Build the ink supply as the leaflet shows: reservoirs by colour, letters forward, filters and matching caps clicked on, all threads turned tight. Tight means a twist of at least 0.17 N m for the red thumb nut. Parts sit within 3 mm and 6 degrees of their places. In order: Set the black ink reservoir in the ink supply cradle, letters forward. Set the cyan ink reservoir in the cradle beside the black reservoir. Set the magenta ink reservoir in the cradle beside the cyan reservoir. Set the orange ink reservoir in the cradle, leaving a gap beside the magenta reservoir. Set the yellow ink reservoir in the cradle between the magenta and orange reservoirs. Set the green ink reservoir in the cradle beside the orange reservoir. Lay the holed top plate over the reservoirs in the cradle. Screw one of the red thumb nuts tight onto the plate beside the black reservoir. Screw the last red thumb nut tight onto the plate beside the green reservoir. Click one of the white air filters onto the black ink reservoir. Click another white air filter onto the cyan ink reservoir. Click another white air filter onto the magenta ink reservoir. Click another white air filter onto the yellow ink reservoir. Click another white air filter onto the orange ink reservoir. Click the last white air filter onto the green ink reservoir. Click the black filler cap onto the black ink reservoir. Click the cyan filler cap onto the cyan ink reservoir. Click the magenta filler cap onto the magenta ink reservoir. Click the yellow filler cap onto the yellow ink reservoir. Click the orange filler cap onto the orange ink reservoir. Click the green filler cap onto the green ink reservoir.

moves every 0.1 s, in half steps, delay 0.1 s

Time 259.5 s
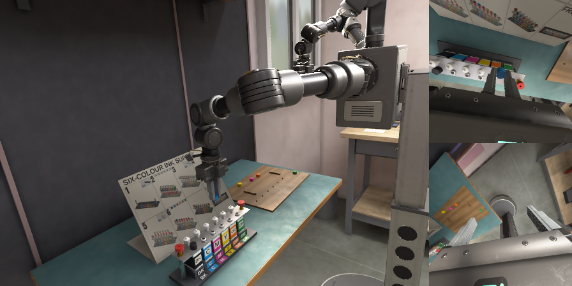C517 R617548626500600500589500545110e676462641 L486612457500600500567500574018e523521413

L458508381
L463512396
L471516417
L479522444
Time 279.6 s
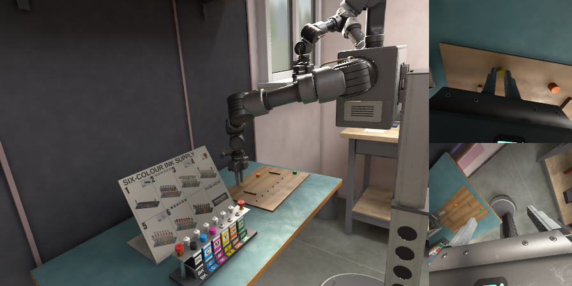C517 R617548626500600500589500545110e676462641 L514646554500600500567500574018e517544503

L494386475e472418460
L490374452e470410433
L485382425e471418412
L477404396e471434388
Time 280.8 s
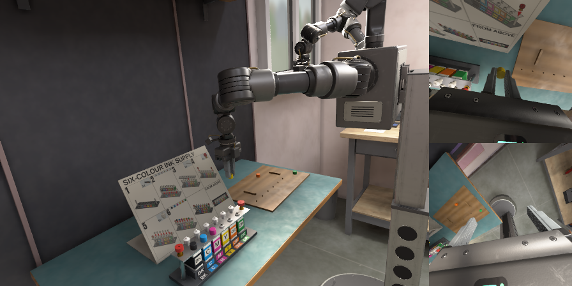C517 R617548626500600500589500545110e676462641 L501612496500600500567500574018e510519445

L470502357
L470500357
L470502359
L469504364
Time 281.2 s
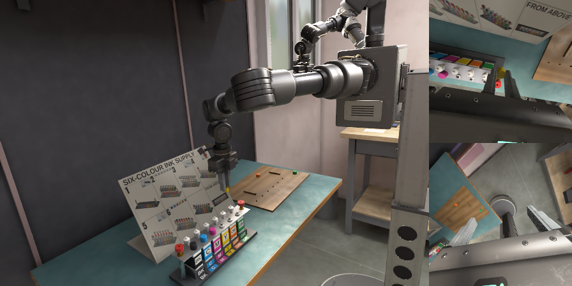C517 R617548626500600500589500545110e676462641 L495612469500600500567500574018e519520421

L472508372
L476512389
L482516411
L487522441
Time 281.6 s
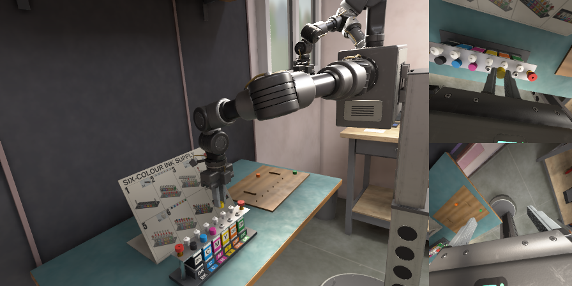C517 R617548626500600500589500545110e676462641 L489614445500600500567500574018e528523406

L492524465
L497518486
hold
hold
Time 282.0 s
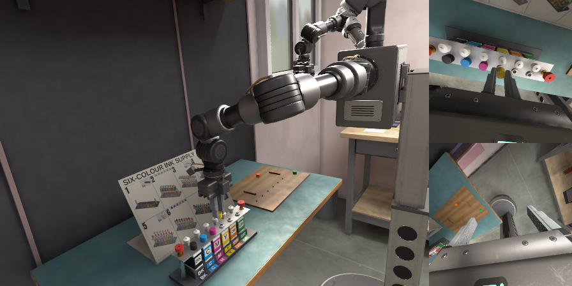C517 R617548626500600500589500545110e676462641 L488618439500600500567500574018e531524404

hold
hold
L505512494
L510524490
L510530490
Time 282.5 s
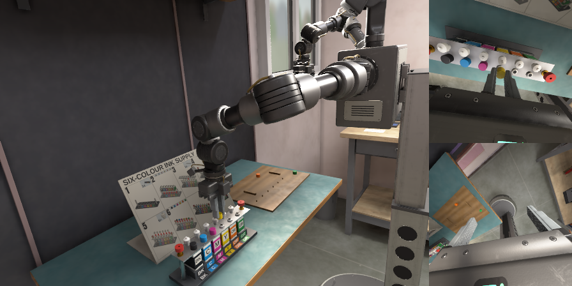C517 R617548626500600500589500545110e676462641 L488618438500600500567500574018e531524404

L503526497
L500524500
L501522501
L501516501
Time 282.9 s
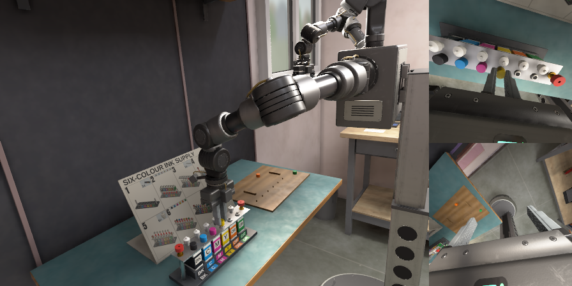C517 R617548626500600500589500545110e676462641 L489624437500600500567500574018e531526404

hold
hold
hold
hold
L500510500
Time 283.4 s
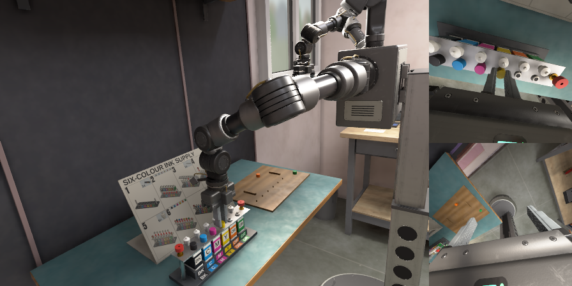C517 R617548626500600500589500545110e676462641 L489626437500600500567500574018e530526404

L500518500
L500524500
L499530499
L499530499501500499500
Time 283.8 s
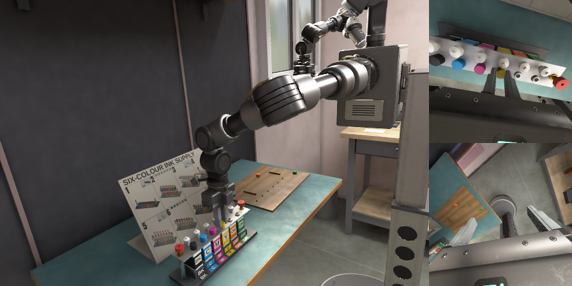C517 R618548626500600500589500545110e676462641 L490626437499600499567501574017e530526405

L499528499
L499520499
L499512499
L499504499
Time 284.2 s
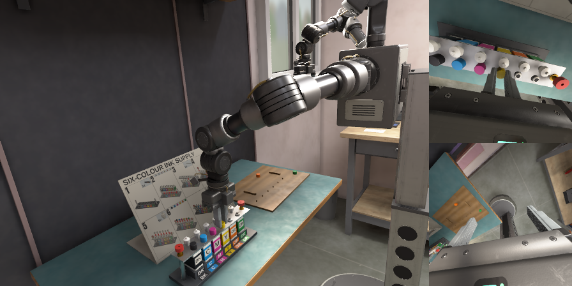C517 R618548626500600500589500545110e676462641 L489626437499600500567501574017e530526404

L500498500
L500496500
hold
hold
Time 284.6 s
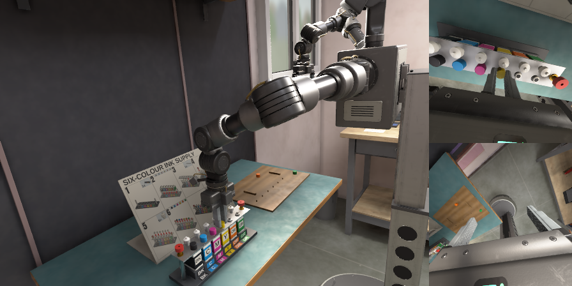C517 R617548626500600500589500545110e676462641 L489626437500600500567500574018e531526404

L501498501500500500513
hold
hold
L500494500
L500478500
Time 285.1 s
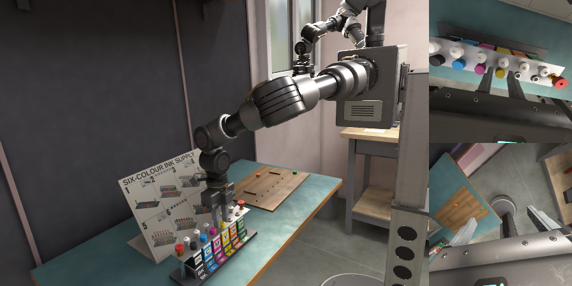C517 R617548626500600500589500545110e676462641 L489625437500600500567500574031e530526404

L500462503
L506456514
L512462531
L522470559500502500500
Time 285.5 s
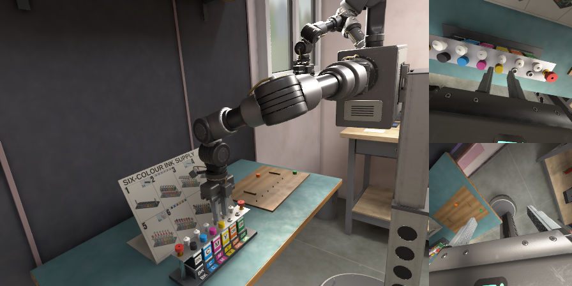C517 R617548626500600500589500545110e676462641 L490619439500600500567500574031e532525403

L529476585500504500503
Re501500499 L537484606e462484546
L542490619499506499500
L543492626500506500500
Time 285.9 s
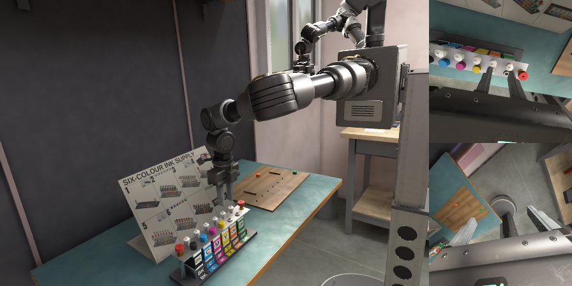C517 R617548626500600500589500545110e676462641 L496615455500600500569500573034e528524407

L548496630501506499500
L549500632501506499500e446492601
L548500633501508499500e447490612
L548500636500508500500e450492626
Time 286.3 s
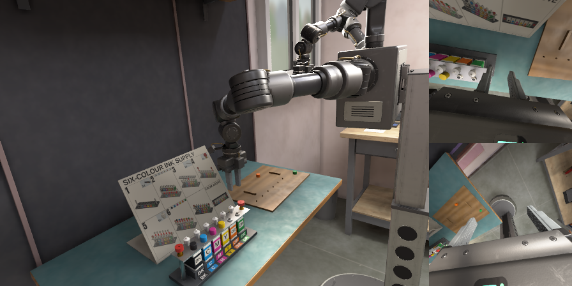C517 R617548626500600500589500545110e676462641 L505614480500600500572500570034e518521423

L548498639500508500500e456490631
L551500639500508500500
L549500637501508499500
L551500636501508499500
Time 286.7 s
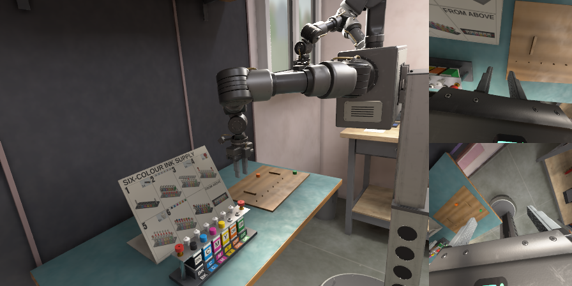C517 R617548626500600500589500545110e676462640 L514614507500600500575501566034e509519449

L548500636501508499500
L549500634500508500500e506498643
L548500636500506500500e515498641
L548500636501506501500e527500638
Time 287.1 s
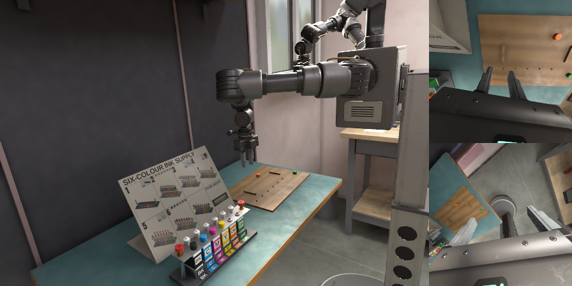C517 R617548626500600500589500545110e676462640 L524614533500600500579500562034e508520476

L548506633500508500500e535510632
L548518633500508500500e545518633
Re499500501 L546534629500506500500e555530626
L540560615501506501500e558548610
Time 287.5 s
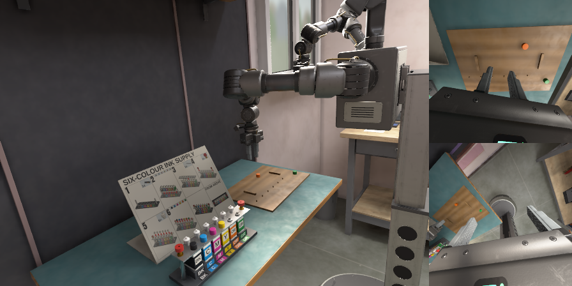C517 R617548626500600500589500545110e676463640 L533616558500600499581500558034e515522503

L535586597501506501500e561560596
L523598569503506500500
L511594541
L502578516501502501500
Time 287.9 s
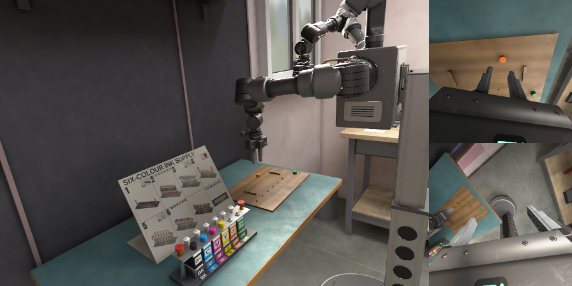C517 R617548627500600500589500545110e676462641 L540632576501600499583500555034e527532523

L499556504
L500530500
hold
hold
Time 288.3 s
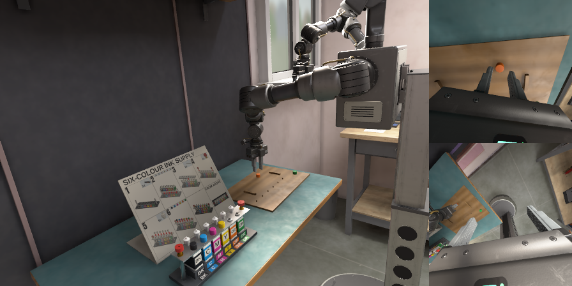C517 R617548626500600500589500545110e676462641 L540641577500600500584500555034e531541526

hold
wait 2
L499500499
L499500499
L499500499
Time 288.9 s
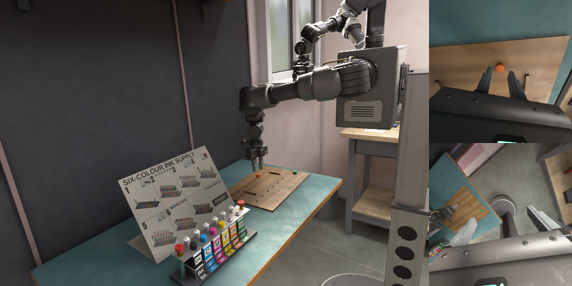C517 R617548626500600500589500545110e676462641 L540641577500600500584500555034e530541526

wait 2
L500516497
L500530497
L501536499
L500530500500502500497
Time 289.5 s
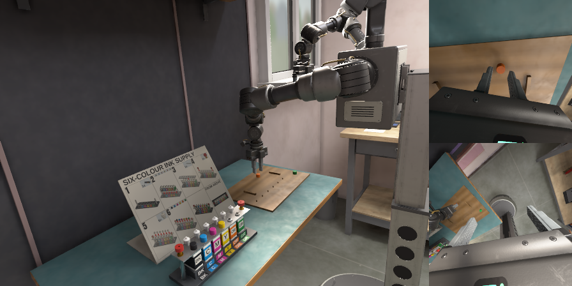C517 R617548626500600500589500545110e676462641 L540644577500600500584500555034e531543526

L500520500
L500510500500500500478
hold
hold
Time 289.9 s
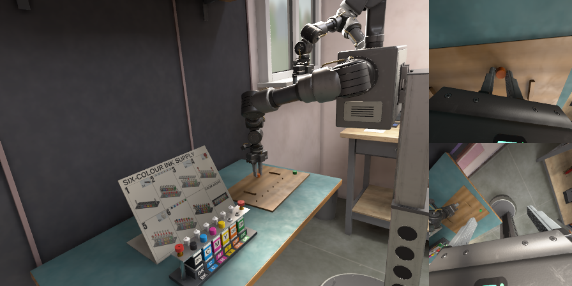C517 R617548626500600500589500545110e676462641 L540649577500600500584500554020e532546526

hold
L501496499
L501478499
L500450497e483462492
L497416492500498500500e473436485
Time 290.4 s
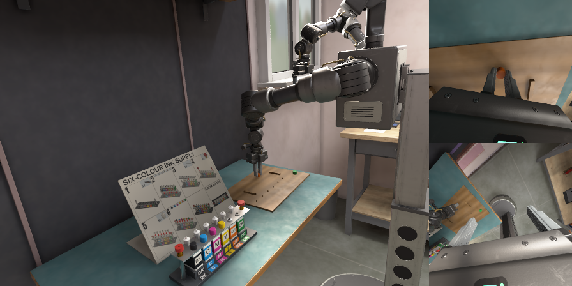C517 R617548626500600500589500545110e676462641 L540647577500600500584500554019e532545526

L492392479500496500500e462422470
L486380459500494500500e453416450
L478384436499494499500e449418432
L469404410499494499500e444432411
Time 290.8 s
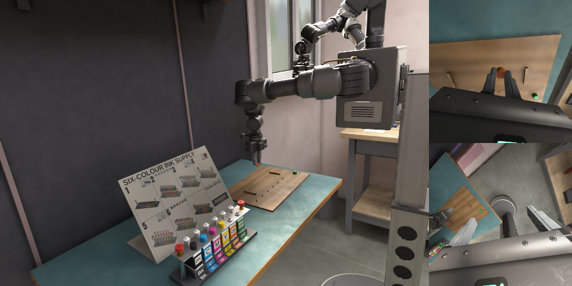C517 R617548627500600500589500545110e676462641 L539629573499600501583500556019e525532520

L463426391499494499500e446446394
L458454375499492499500e445466377
L455472367499492499500e455476373
L455488364499492499500e461486364
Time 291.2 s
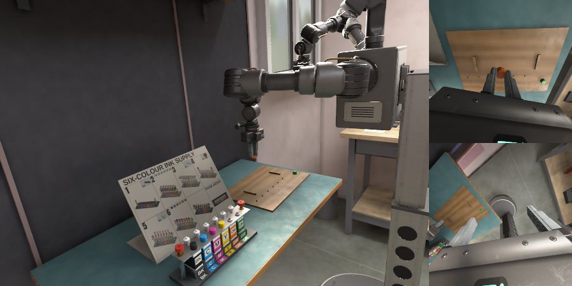C517 R617548626500600500589500545110e676463640 L532613554499600501580500560019e514521501

L455498364499492499500e471492362
L455502364500492500500
L455500367500492500500
L455500367500492500500
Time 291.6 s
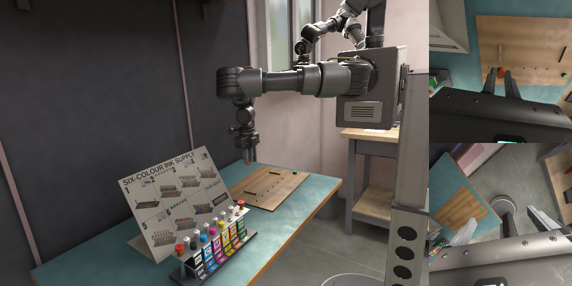C517 R617548626500600500589500545110e676462641 L523612528500600501577500564019e508519475

L455500367499492499500
L456500365497494500500e522498366
L456500365499494501500e532496368
L457500368500492500500
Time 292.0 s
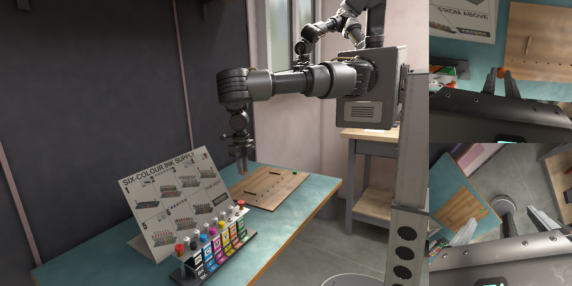C517 R617548626500600500589500545110e676463641 L514612503500600500574500568019e509519447

L455500370500492500500
L454502366500492500500
L455502367499494501500
L458504372499494501500
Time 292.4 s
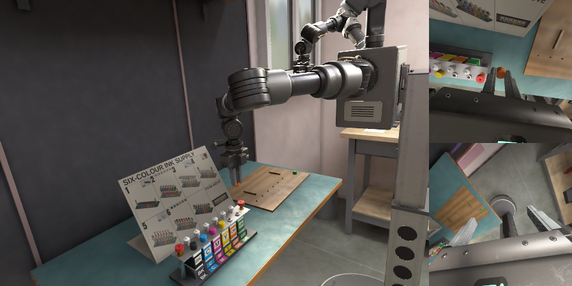C517 R617548626500600500589500545110e676462641 L505612477500600501570499571019e518520422

L460508382499496501500
L466512396499496501500
L474516417
L481522447499498501500
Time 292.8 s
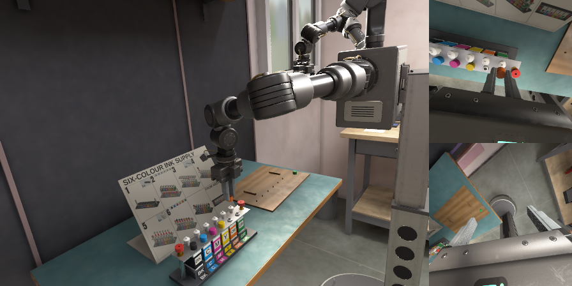C517 R617548626500600500589500545110e676462641 L498613456500600501568499573019e528523407

L488524469500498500500
L493518487
L498508496
hold
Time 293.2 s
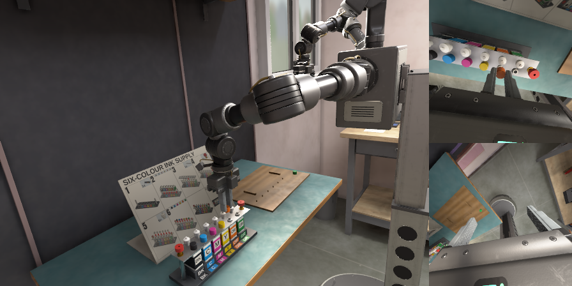C517 R617548626500600500589500545110e676462641 L495618446500600500567500574019e531525404

hold
hold
hold
hold
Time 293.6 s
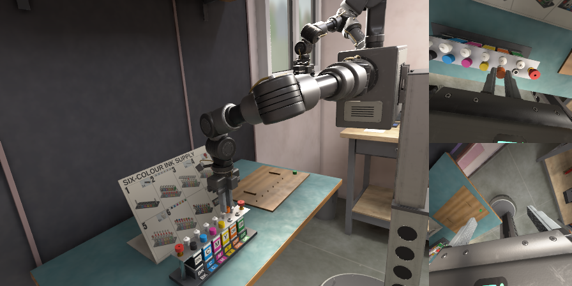C517 R617548626500600500589500545110e676462641 L495618446500600500567500574019e531525404

hold
L501500501
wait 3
L506512497
L511522491
